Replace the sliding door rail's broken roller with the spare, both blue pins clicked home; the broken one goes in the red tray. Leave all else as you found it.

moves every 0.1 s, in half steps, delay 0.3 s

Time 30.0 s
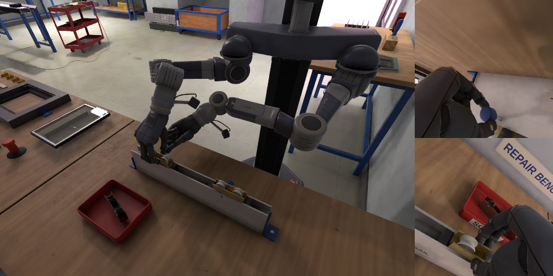C540 R460617367500600499447499415017t515530624i524562625m507563625r490542556l478542551e452590462 L465623382445498416560429463007t515468624i516437625m507455563r490457556l478458551e574606379

Rt500499500i500501500m500501500r500499500 L496498491
Rt500498500i500502500m500502500r500499500 L497498489
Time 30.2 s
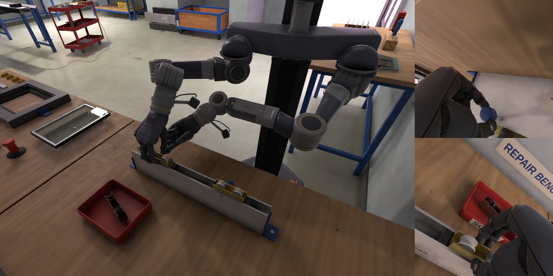C540 R460617367500600499447499415017t515530624i524562625m506563625r490542556l478542551e452590462 L465623381445498416560429463007t515468624i516437625m507455563r490457556l478458551e574606379

Rt500497500i500503500m500503500 L495498486
R502500501t500496500i500504500m500504500 L496500484
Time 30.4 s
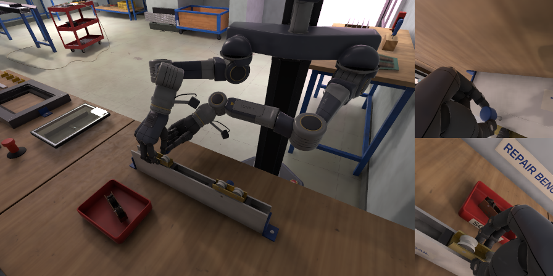C540 R460617367500600499447499415019t515529624i524563625m506564625r490543556l478542551e452590462 L464623381445498416560429463007t515468624i516437625m507455563r490457556l478458551e574606379

Rt500494500i500507500m500507500r500500503l500499504 L497500489
Rt500495500r500499504l500499503
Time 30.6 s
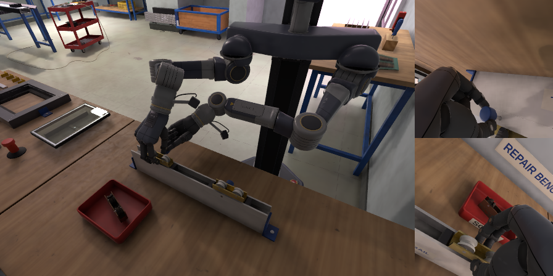C540 R460617367500600499447499415022t515528624i524565625m506565625r490542556l478542551e452590462 L464623380445498416560429462007t515468624i516437625m507455563r490457556l478458551e574606379

Rr500499507l501498506
Rt500498500l500500503
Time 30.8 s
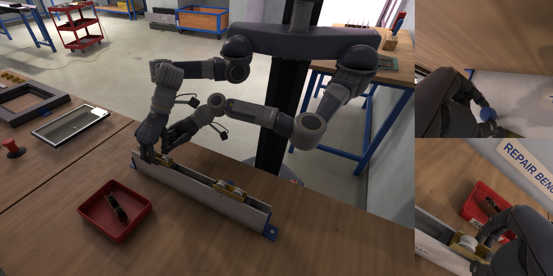C540 R460617367500600499447499415028t515525624i524568625m506568625r490542557l478541551e452590462 L463623379445498416560429462007t515468624i516437625m507455563r490457556l478458551e574606380

Ri500501500r500499504l500500503 Lt502487496i502512496
Rr500500502l500500502 Lt500496499i500504499
